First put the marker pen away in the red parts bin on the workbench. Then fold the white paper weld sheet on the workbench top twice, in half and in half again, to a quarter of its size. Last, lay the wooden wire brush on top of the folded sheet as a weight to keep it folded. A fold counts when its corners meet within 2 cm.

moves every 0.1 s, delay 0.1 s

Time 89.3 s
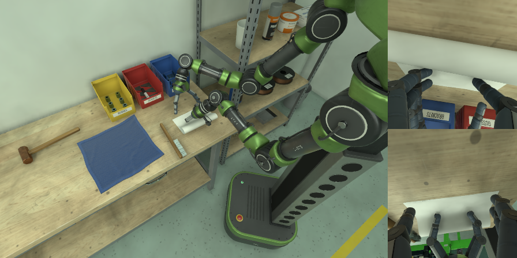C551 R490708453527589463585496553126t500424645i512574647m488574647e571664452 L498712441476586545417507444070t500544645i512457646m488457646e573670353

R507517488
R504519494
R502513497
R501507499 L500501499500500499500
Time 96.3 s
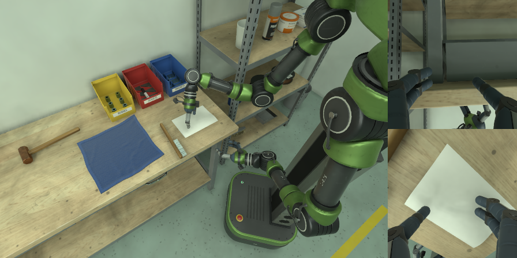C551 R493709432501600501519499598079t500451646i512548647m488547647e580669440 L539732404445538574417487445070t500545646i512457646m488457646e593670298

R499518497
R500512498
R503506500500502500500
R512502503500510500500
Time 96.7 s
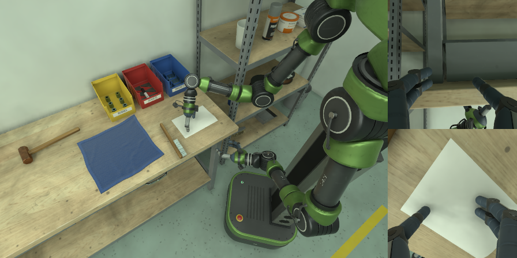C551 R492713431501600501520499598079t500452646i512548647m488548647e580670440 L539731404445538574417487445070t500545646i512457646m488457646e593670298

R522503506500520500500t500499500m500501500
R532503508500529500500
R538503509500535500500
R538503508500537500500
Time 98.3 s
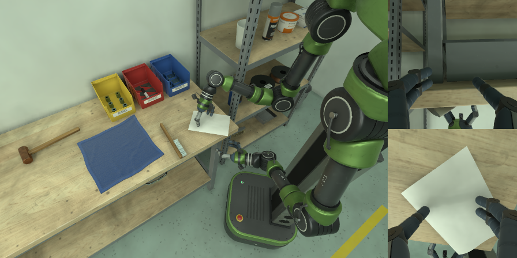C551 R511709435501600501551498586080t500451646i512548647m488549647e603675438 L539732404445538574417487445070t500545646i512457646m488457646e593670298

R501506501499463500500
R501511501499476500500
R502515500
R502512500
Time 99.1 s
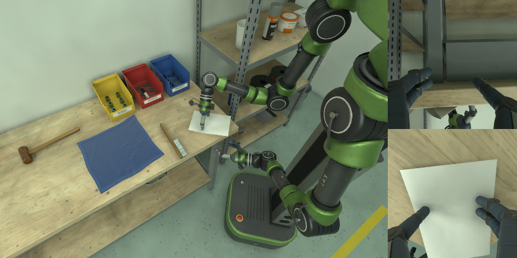C551 R513713434501600501528499596080t500451646i512549647m488549647e601674438 L539732404445538574417487445070t500545646i512457646m488457646e593670298

R518503490500535500500
R521502489500537500500
R522502488500538500500
R521502488500535500500
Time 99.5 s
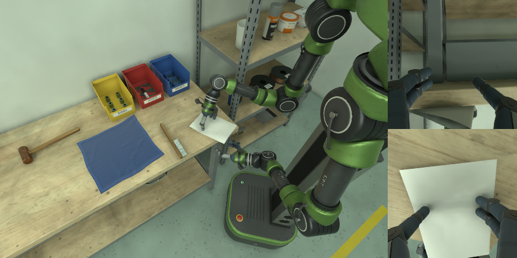C551 R519713430501600500568499573080t500450645i512548646m488548647e613675436 L539732404445538574417487445070t500545646i512457646m488457646e593670298

R519502489500531500500
R513502493500521500500t500501500
R508502496499511499500
R503503499494504494500
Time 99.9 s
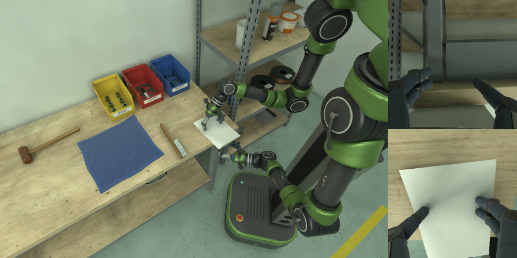C551 R523713428501600499583499556080t500450645i512548646m488548647e621675436 L539731404445538574417487445070t500545646i512457646m488457646e593670298

R500503501487501488500t500502500
R499503503481500483500
R498503503477500479500i500500501
R499504503476500478500
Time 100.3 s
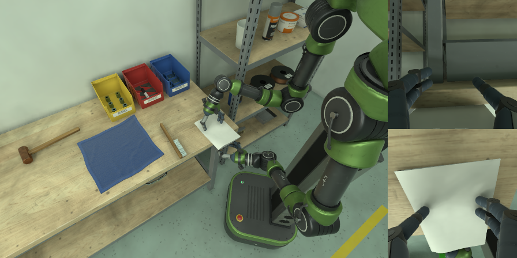C551 R522713429516597482582497556080t500451645i512548646m488548647e611675437 L539731404445538574417487445070t500545646i512457646m488457646e593670298

R499505503476499478500
R500505503477499479500
R501505502480499481500
R502505501486500487500t500501501i500498501
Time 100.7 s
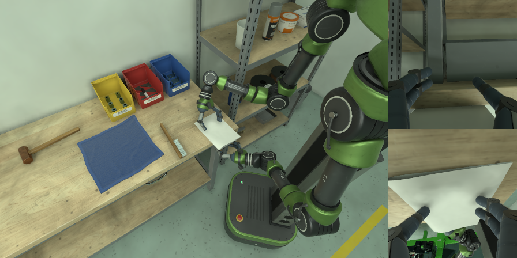C551 R521713430540580456580493559080t500451645i512549647m488548647e597674441 L539732404445538574417487445070t500545646i512457646m488457646e593670298

hold
hold
R504504498500500498500
hold
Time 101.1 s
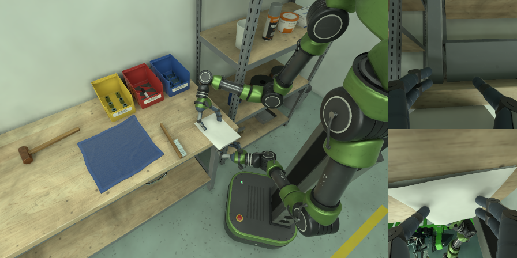C551 R522712430542577452580493559080t500451646i512548647m488548647e595673442 L539732404445538574417487445070t500545646i512457646m488457646e593670298

Ri500499500
L502494499500499500500
L505483497
L507472495
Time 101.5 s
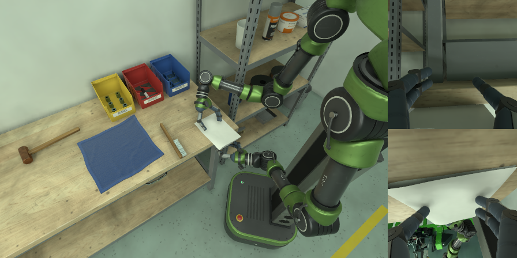C551 R522712430542577452580493559080t500451646i512548647m488548647e595673442 L539730404445538574418488445070t500545646i512457646m488457646e593670297

L508465494499499500500
L507461495498501498500
L504459497495504496500
L499459502494506494500
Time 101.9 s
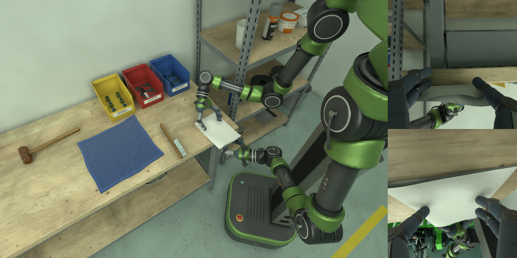C551 R522712430542577452580493559080t500451646i512548647m488548647e595673442 L541716402447543574416488447070t500545646i512457646m488457646e593667290

L495460507494506493500
L491461513494505491500
L488463518494503490500
L485467523494501489500
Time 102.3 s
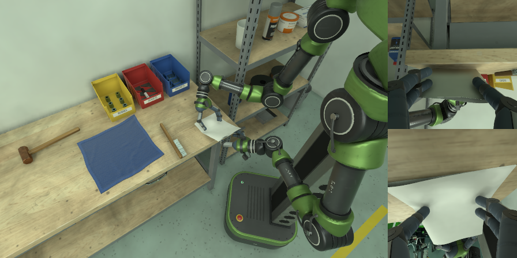C551 R522712430542577452580493559080t500451646i512548647m488548647e595673442 L539705406455552573413493452070t500545646i512457646m488457646e598667290

Ri500499499 L483472526494499489500
L481478529493497489500
L480484532491495490500
Ri500499500 L479492533489494490500
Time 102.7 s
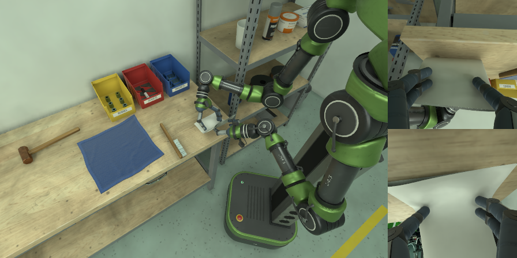C551 R522713430542577452580493559079t500451646i512547646m488548647e595673442 L531697417461565566414501449070t500545646i512457646m488457646e597672306

R503504498t500502500 L479500533487494490500
L481506530486495490500
L484510525488498489500
Ri500499501 L489509517492500491500
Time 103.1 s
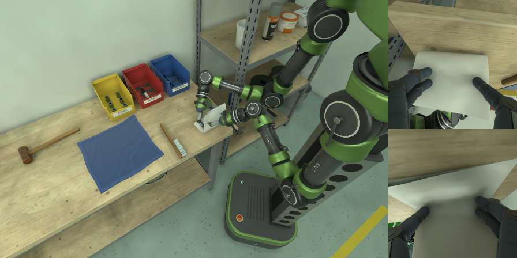C551 R522713430542577452580493559079t500451645i512548646m488548647e595673442 L526699425466577555417502444070t500545646i512457646m488457646e590675327

L494505509496500494500
Ri500500501
L500500500
hold
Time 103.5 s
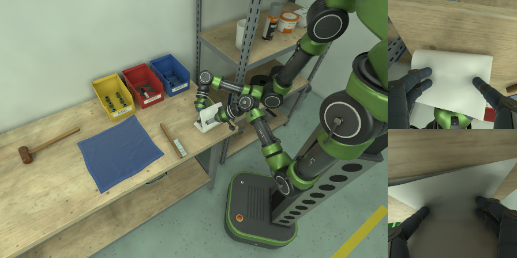C551 R522712430542577452580493559079t500451645i512548647m488548647e595673442 L524700428470580552417505444071t500545646i512457646m488457646e588675332

Rt500501501
L502499498500500501500
L507494490504500505500
L514489481509501510500
L521489469513503513500
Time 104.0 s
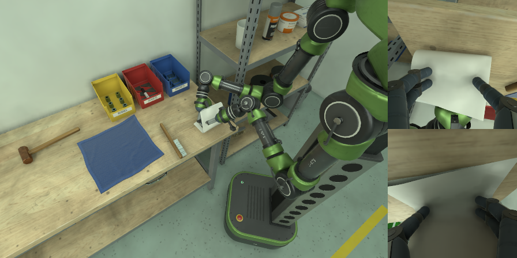C551 R522712430542577452580493559079t500451646i512547647m488548647e595673442 L526698424465575556417502445071t500545646i512457646m488457646e590675326

L525493461516506513500
Ri500501501 L527503458515507513500
L528514459513506514500
L526526463510504514500
